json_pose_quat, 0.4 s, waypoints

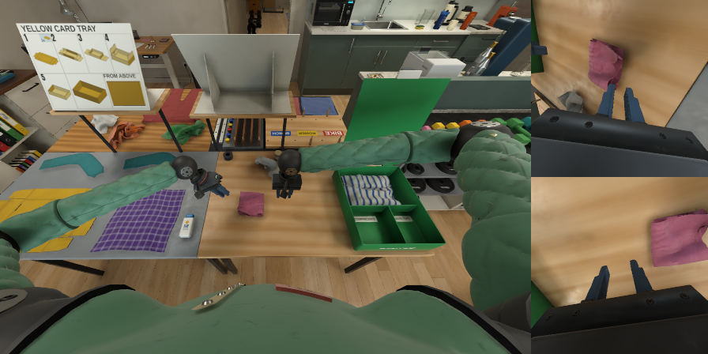R 545 -77 108, 0 3 -100, 0 100 3, 38. L 556 184 99, 0 -54 -84, 0 84 -54, 18. Base. Head 0 52. Camera 138 2 763, 61 0 -79, 0 -100 0
{"right": {"position": [0.545, -0.077, 0.108], "rotation": [0.001, -0.002, -1.000, -0.014], "gripper": 0.038}, "left": {"position": [0.556, 0.184, 0.099], "rotation": [0.000, 0.002, 0.960, -0.279], "gripper": 0.018}, "base": [0.000, 0.000, 0.000], "head": [0.002, 0.906]}

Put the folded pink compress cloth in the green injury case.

{"right": {"position": [0.553, 0.008, 0.072], "rotation": [0.003, -0.002, -1.000, -0.025]}, "left": {"position": [0.556, 0.184, 0.100], "rotation": [0.001, 0.002, 0.960, -0.279]}, "head": [0.000, 0.905]}
